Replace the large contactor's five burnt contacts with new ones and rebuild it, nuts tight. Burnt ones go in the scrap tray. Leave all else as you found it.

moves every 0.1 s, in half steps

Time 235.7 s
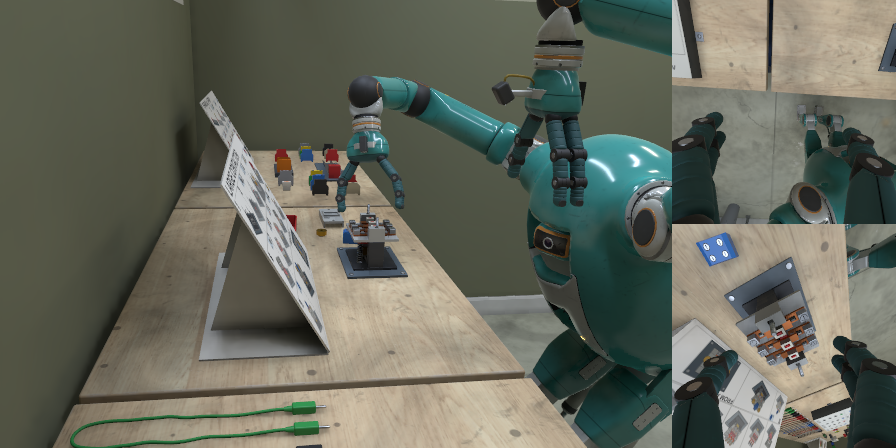C518 R522577520506593463596484475117t500433648i512567648m488568648e555531607 L573541430499600500485500599126t500575645i512426647m488426647e640506406

Rt500492498
Rm500502499
R498502506502498501500t500504499i500496499m500496499
R488508539508492503500t500512500i500488500m500488500e508500516
R477516573511488506500e514502531
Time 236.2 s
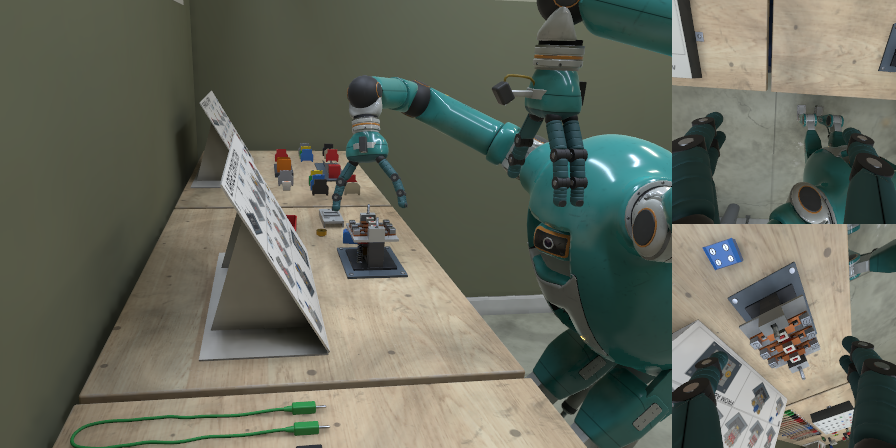C518 R521577524506594466596486477122t500430646i512569647m488569647e555531608 L573541430499600500485500599126t500575645i512426647m488426647e640506406

R469520594514486508500t500510500i500489500m500489500e518506539
R468524601517484508500t500507499i500490499m500490499e518510539
R468524601517482508500t500506499i500490499m500490499e518510536
R468524601517482508500t500505500i500489500m500489500e517510533
R467526603518482506500t500506500i500488500m500488500e517510530
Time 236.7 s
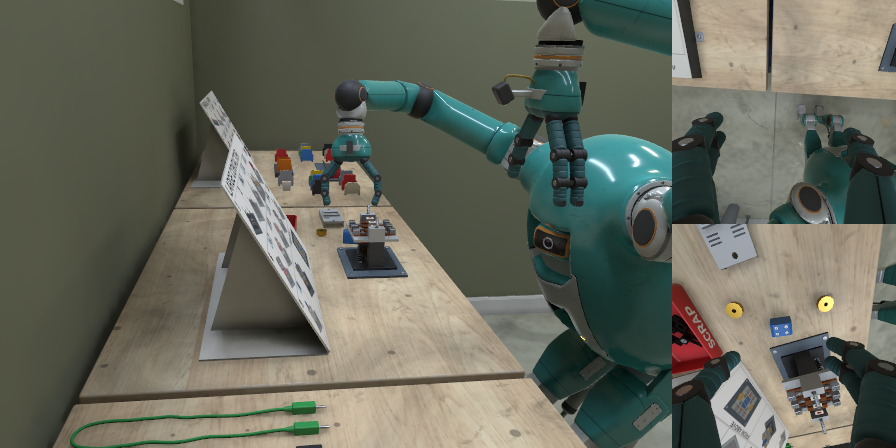C518 R513584551503598480599495491092t500443645i512553646m488552646e560534619 L573541430499600500485500599126t500575645i512426647m488426647e640506406

R467524603518482506500t500507500i500487500m500488500
R468522601518482506500t500508500i500495500m500495500
R469524600516482505500t500509500i500495500m500495500
R472524594516484502500t500509500
R474526581515486504500t500498500i500498500m500498500e509508514
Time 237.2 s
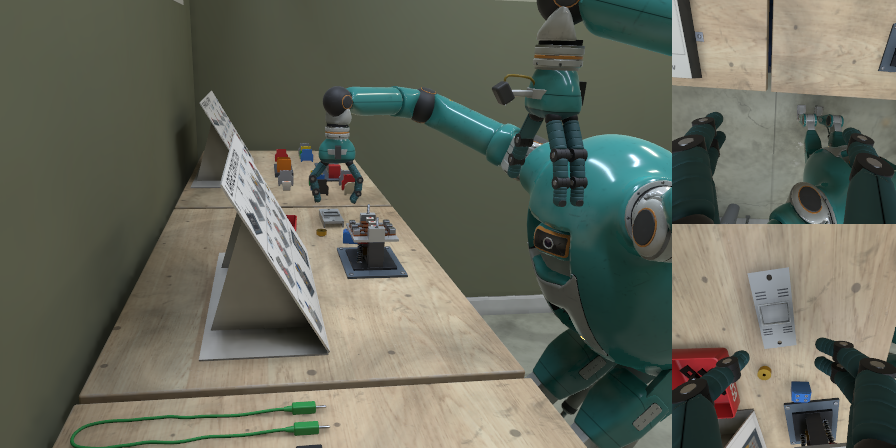C518 R504590578501600495600499507070t500454646i512542647m488541647e564538625 L573540430499600500485500599126t500575645i512426647m488426647e640506406

R484526551510490503500t500501500i500495500m500495500e507500508
R493524522t500504500i500499500m500499500e502504504
R496516505t500505500i500498500m500498500
R500506500502500501500t500502500i500501500m500501500
R501500498t500502500
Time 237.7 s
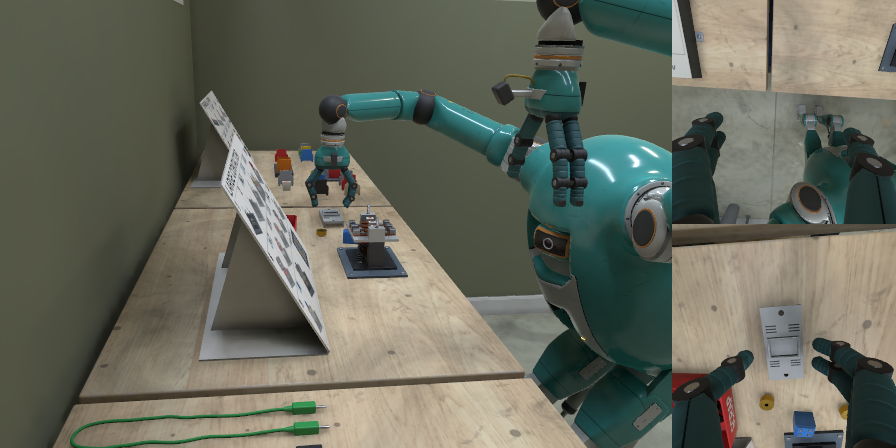C518 R502595586500600500599500511064t500457646i512539647m488539647e565539627 L573541430499600500485500599126t500575645i512426647m488426647e640506406

hold
Rm500501500
hold
hold
R500522497500498500500
R498542496500496500500
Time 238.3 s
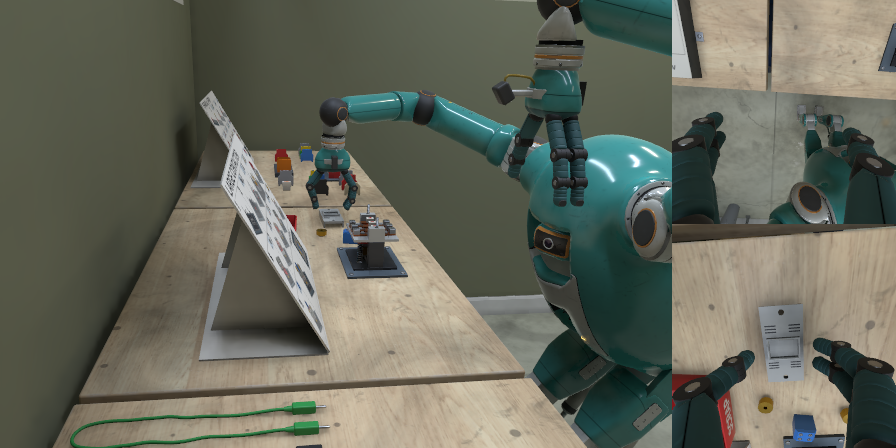C518 R502598585500600500599500512064t500459646i512540647m488540647e565539627 L573540430499600500485500599126t500575645i512426647m488426647e640506406

R498542496
R498528499
R500516500
hold
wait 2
Rt500505500i500495500m500495500
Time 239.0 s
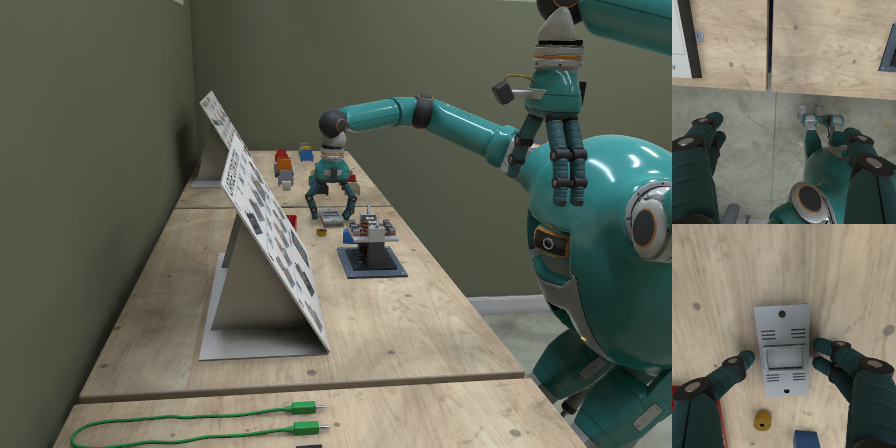C518 R502604585499600500599501513064t500459646i512540647m488540647e564542627 L573541430499600500485500599126t500575645i512426647m488426647e640506406

hold
Rt500505500i500495500m500495500
Rt500505500i500495500m500495500
Rt500505500i500495500m500495500
Rt500505500i500495500m500495500
